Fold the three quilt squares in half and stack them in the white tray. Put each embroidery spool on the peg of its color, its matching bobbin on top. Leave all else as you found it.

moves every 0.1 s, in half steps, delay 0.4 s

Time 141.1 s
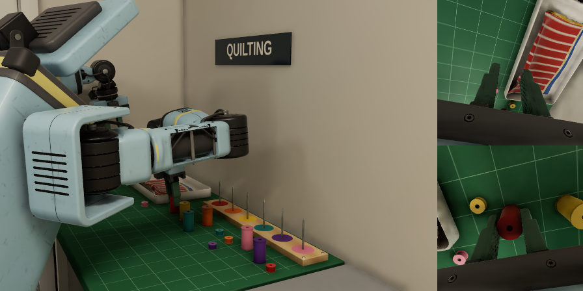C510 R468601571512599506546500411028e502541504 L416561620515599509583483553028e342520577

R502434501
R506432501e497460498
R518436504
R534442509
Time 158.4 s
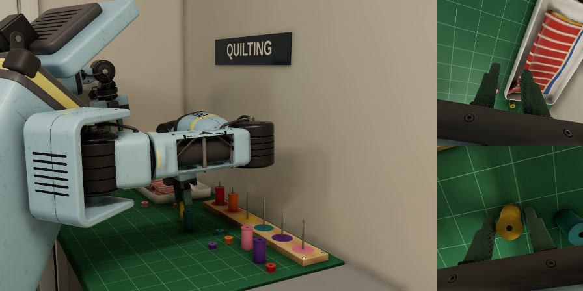C510 R476601553512599507546500411039e515543488 L416561620515598509583483553028e343520577

R500500500500500500497
hold
R500500500500500500497
hold
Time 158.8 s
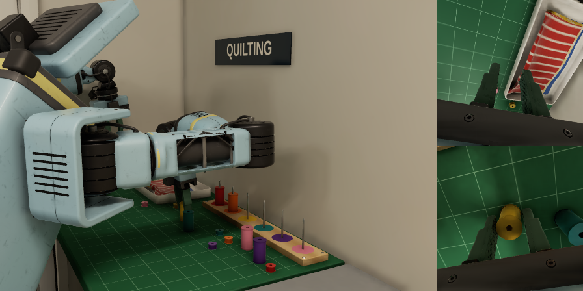C510 R476601553512599507546500411033e515543488 L416561620515598509583483553028e343520577

R500500500500500500497
hold
hold
hold
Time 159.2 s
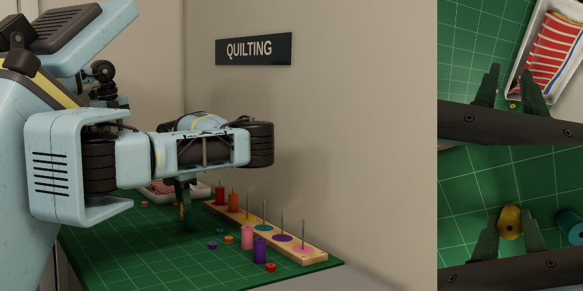C510 R476601553512599507546500411027e515543488 L416561620515598509583483553028e343520577

R500484500
R500466500
R500450500
R500440500
R503432499
R508432498e498460496
R522436495
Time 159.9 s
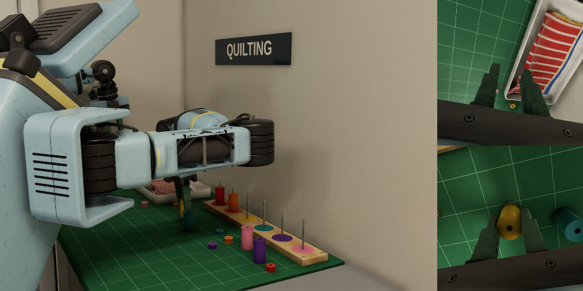C510 R476597553512599507546500411027e515541488 L416561620514599509583483553028e343520577

R538444493
R554466489
R566478489
R571492485
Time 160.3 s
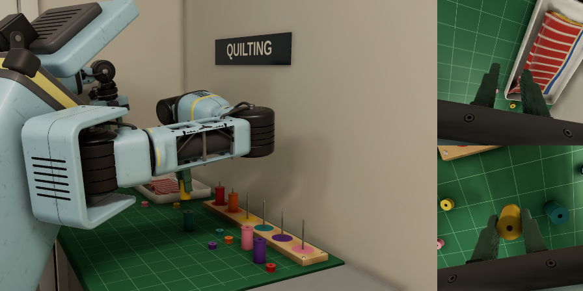C510 R477583553512599507546500411027e515535488 L416561620514599509583483553028e343520577

R572498483
R571502485
R571500488
R571500488
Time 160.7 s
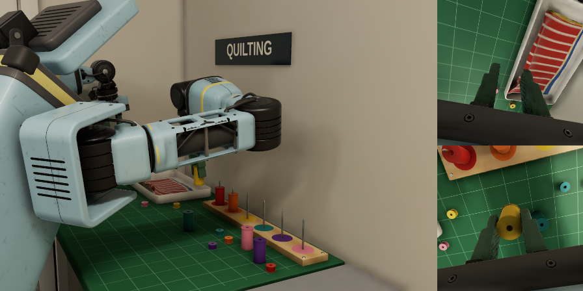C510 R488575551512599507546500411027e518531481 L416561620515598509583483553028e342520577

R570500487
R562502487e511500471
R551504490e508496479
R530510493
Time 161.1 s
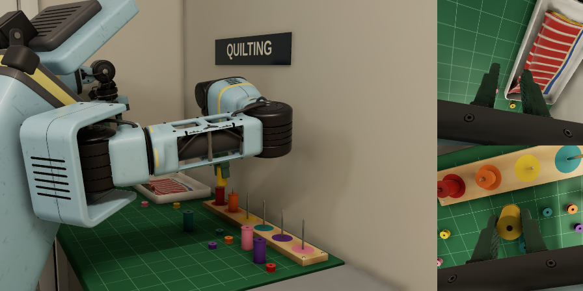C510 R502575547512599507546500411027e522533473 L416561620515598509583483553028e342520577

R513516498
hold
R500506500
hold
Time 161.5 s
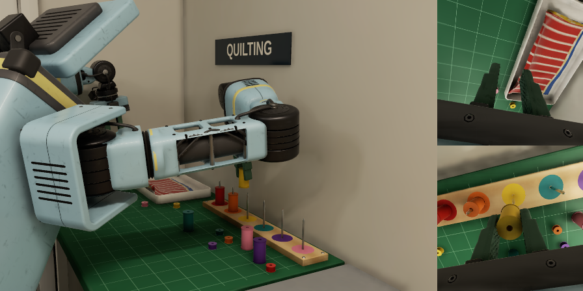C510 R517575544512599506546500411027e524534467 L415561620514599509583483553028e343521577

hold
hold
R500502500
R500506500
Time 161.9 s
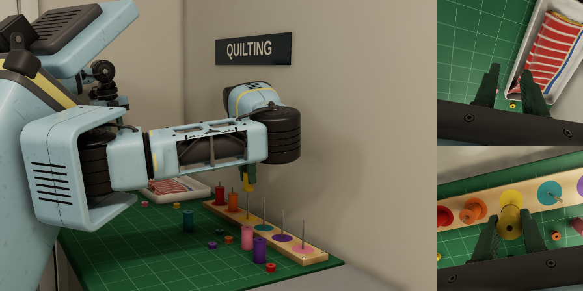C510 R519578544512599506546500411027e524534466 L416561620515598509583483553028e343520577

R500508500
R500508500
R500508500
R500512500
R500514500
R500518500
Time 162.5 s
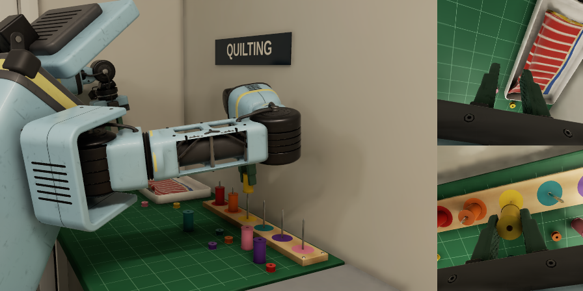C510 R519579544512599506546500411027e524535466 L416561620515599509583483553028e343520577

R500520500
R500526500
R500530500
R500530500
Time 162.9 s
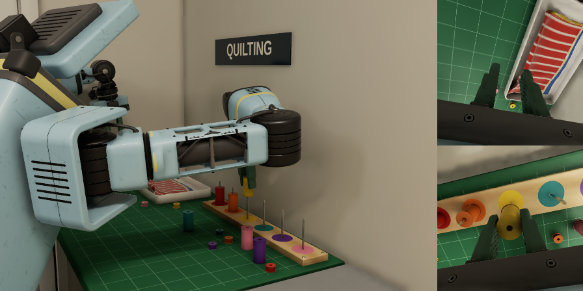C510 R519581544512599506546500411027e525536466 L416561620515598509583483553028e343520577

R500528500
R500528500
R500528500
R500526500
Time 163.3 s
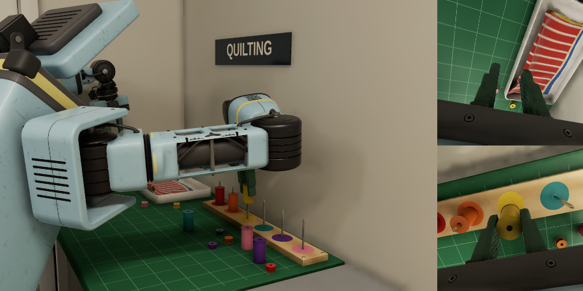C510 R519587544512599506546500411027e525538466 L416561620515598509583483553028e343520577

R500522500
R500514500
R500510500
R500506500
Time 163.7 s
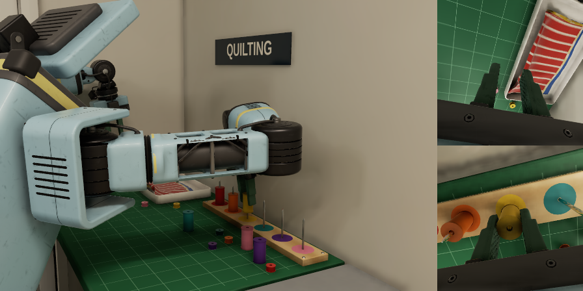C510 R519593544513599506546500411027e525541466 L416561620515598509583483553028e343520577

R500504500
hold
hold
hold
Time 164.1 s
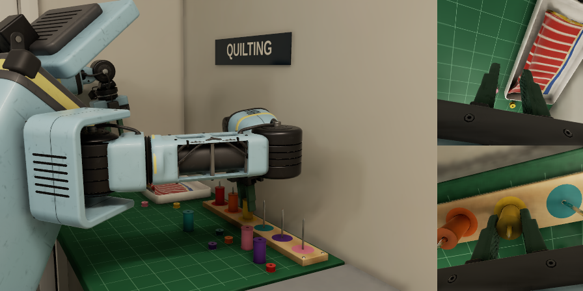C510 R519596544513599506546500411027e525542465 L416561620515598509583483553028e343520577

R500500500500500500521
hold
hold
hold
hold
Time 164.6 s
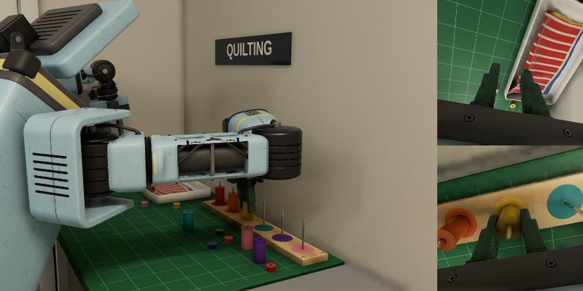C510 R519597544513599506546500411027e525543465 L416561620515598509583483553028e343520577

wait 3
R492490495
R480480487e501486494
R470470484
R461464480
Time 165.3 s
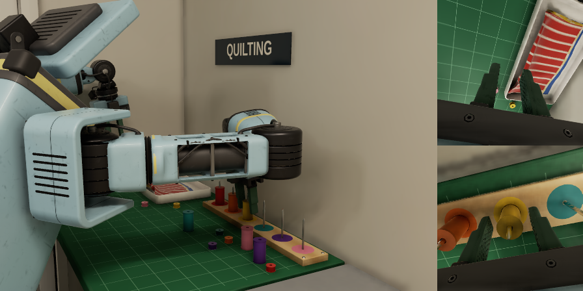C510 R519597544513599506546500411048e525543465 L416561620515598509583483553028e343520577

R452466479
R447472479
R441484482
R436494486
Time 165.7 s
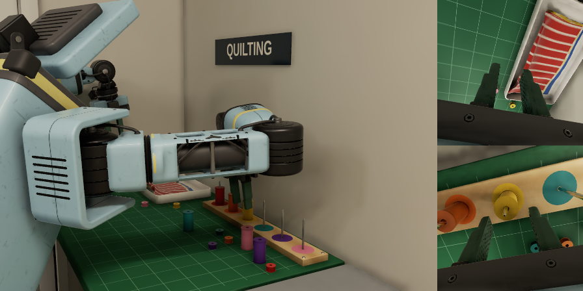C510 R514592541513599507546500411048e525540464 L415561620515598509583483553028e343521577

R432500488
R433502487e493494522
R433502487499500502500e492492524
R436504489e490496527
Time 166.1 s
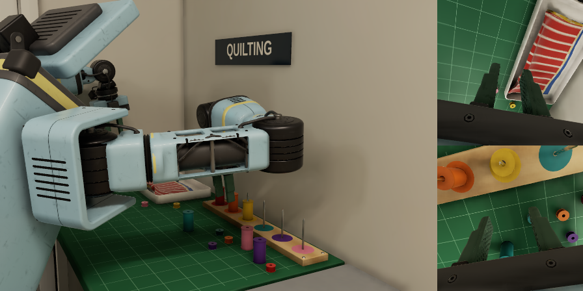C510 R503587538513599507546500411048e525538464 L416561620515599509583483553028e343521577

R448522489e492502521
R463544491e494514517
R480550497
R494548499
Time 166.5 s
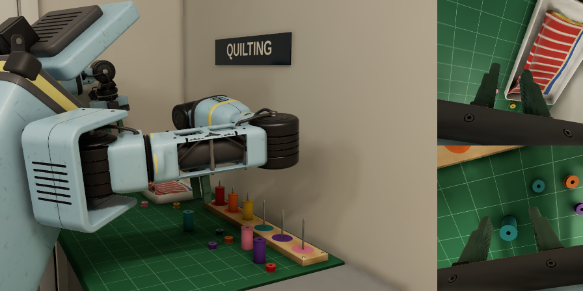C510 R487587535513599507546500411048e524538468 L416561620515598509583483553028e343521577

R500534500
R501528498
R500514500
hold
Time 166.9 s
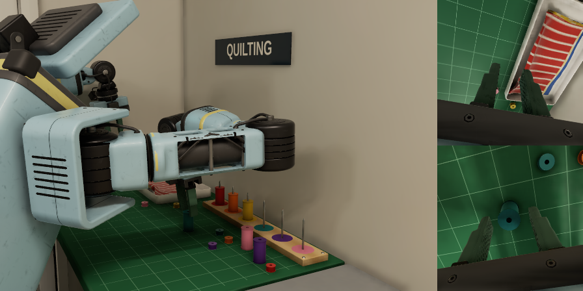C510 R480596534512599507546500411048e523540472 L415561620514599509583483553028e343521577

hold
R500500500500500500497
hold
R500500500500500500497
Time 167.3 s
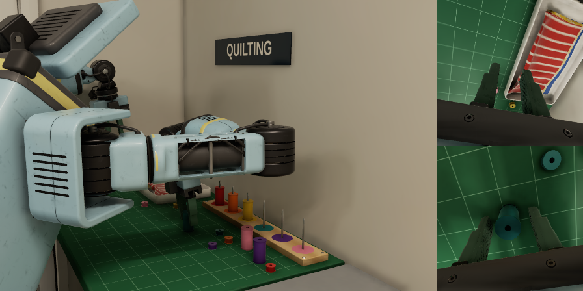C510 R480601533512599506546500411048e523543472 L416561620515598509583483553028e343520577

hold
R500500500500500500497
hold
R500500500500500500497
hold
